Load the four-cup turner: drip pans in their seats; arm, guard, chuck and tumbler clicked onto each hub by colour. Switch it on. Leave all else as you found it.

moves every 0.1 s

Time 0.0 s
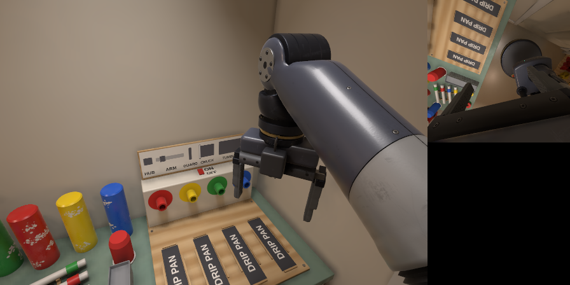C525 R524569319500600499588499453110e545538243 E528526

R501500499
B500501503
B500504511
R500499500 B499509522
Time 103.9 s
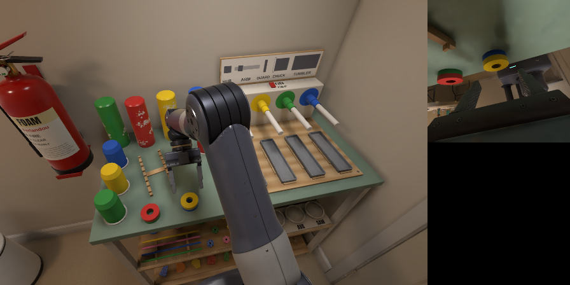C544 R479649340516568428598500522076e501557322 E488544

R503519489
R503516490
R502512492
R502507495
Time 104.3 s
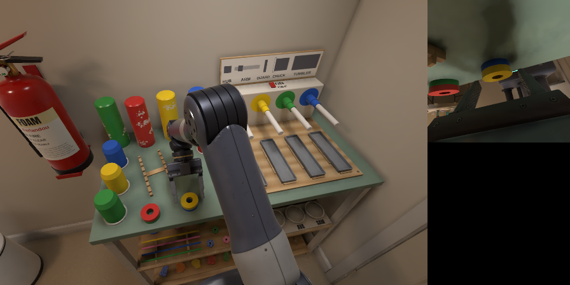C544 R480655337516568428598500522076e500559323 E488544

R501503497
hold
hold
hold
R501499500500500500460
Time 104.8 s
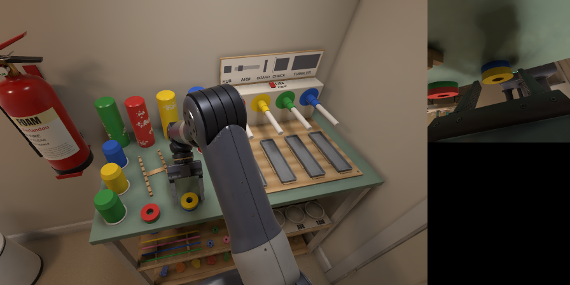C544 R480657336516568428598500522076e500559323 E488544

R501499500500500500460
R501500499500500500460
R501500499500500500460
R501500499500500500490
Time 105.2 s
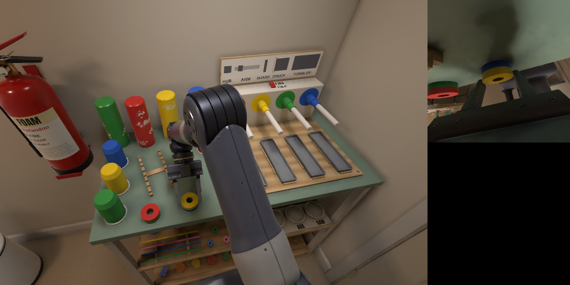C544 R480657336516568428598500522057e500559323 E488544

R501500499500500500490
R501497500501500500490
R503491500
R509485502504500501500
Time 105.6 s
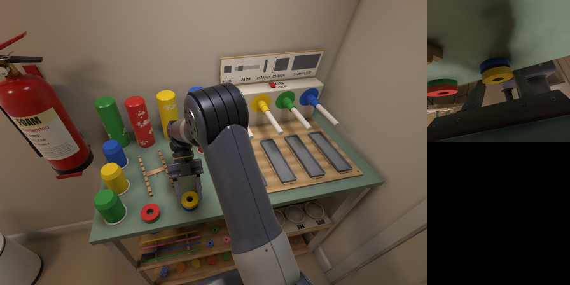C544 R481654336516569429598500522057e500558322 E488544

R519482507508500502500
R531482512514500503500
R543485517520500504500
R551487521524500505500
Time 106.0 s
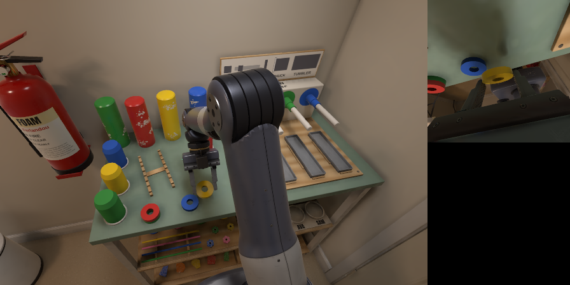C544 R495648342511584447598500521057e511547313 E488544

R553489523525500505500
R552491524525499505500
R551491525525499505500
R551490526526500505500
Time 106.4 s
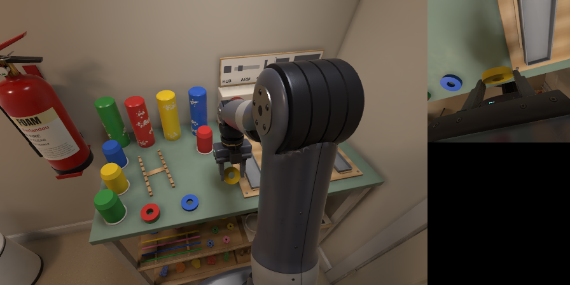C544 R517644353503598482598501522057e524537298 E488544

R550489525526500505500
R549488526526500505500
R547487526525500505500
R545487526525500504500
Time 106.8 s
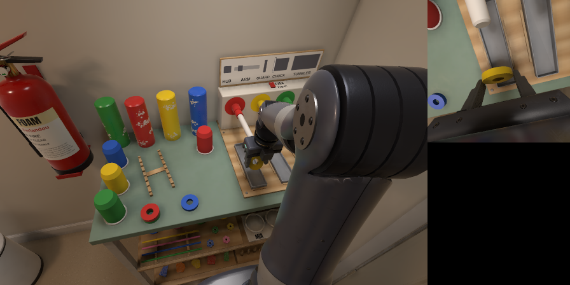C544 R537639364495598519598501522057e532533285 E488544

R541488524523500504500
R536489522521500504500
R531489519518500504500
R527490518517500503500
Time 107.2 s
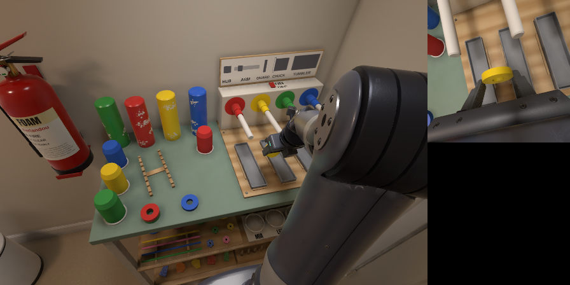C544 R552634373489588547598501522057e536532282 E488544

R523491517515501503500
R520492516513501502500
R517494514511500502500
R513495513509500502500
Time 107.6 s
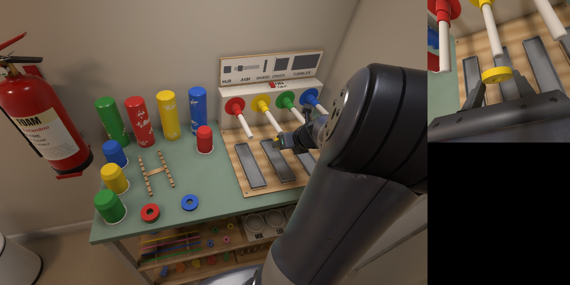C544 R560632380486577562598500521057e539533284 E488544

R508496513507500501500
R504497511505500500500
R502499507
R501499504501500501500
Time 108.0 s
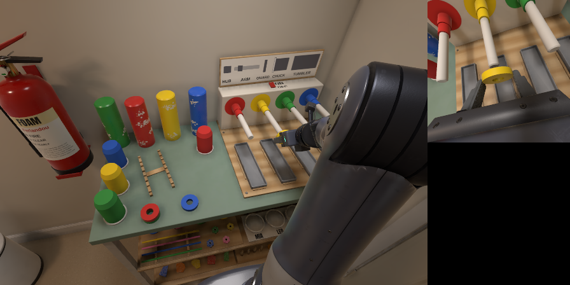C544 R562631384486573567598500521057e541533286 E488544

hold
hold
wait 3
R499500499
hold
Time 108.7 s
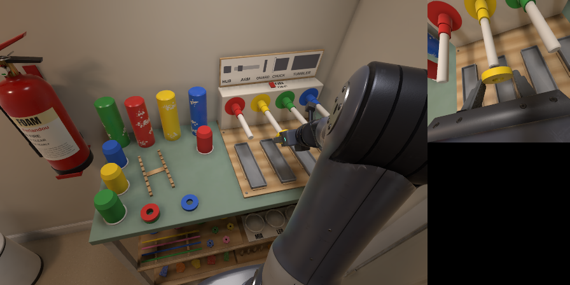C544 R561631384485573567598500521057e541534287 E488544

R499500500
hold
hold
R499499501
R498499503499499499500
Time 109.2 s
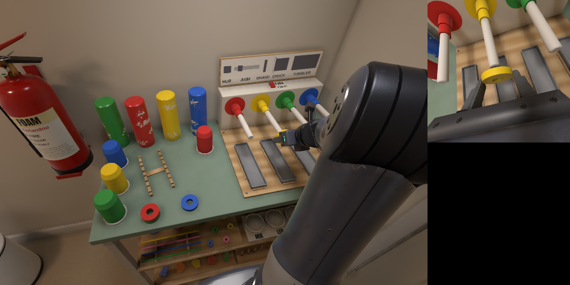C544 R561631384485573567598500521057e541534287 E488544

R498499504
R498499505499500500500
R499500506
R499500506
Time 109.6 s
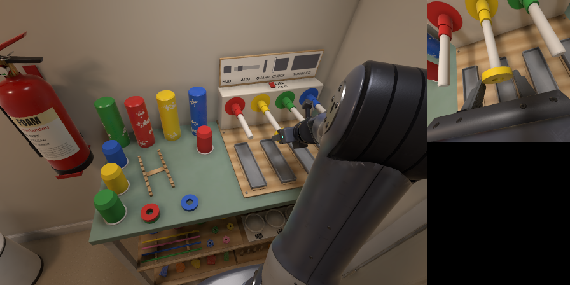C544 R560631387485574565598500522057e541534288 E488544

R499499507
R498499509
R497500512
R496500515
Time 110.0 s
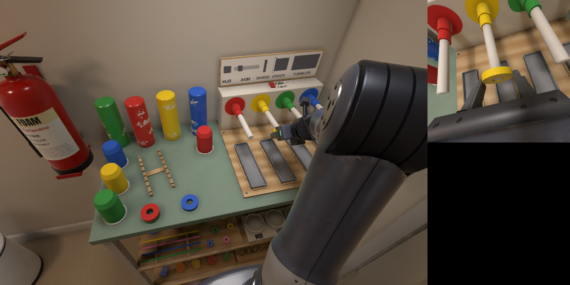C544 R559631391485574565598500522057e542535291 E488544

R495499520
R495499525501500500500
R493499531
R492499534
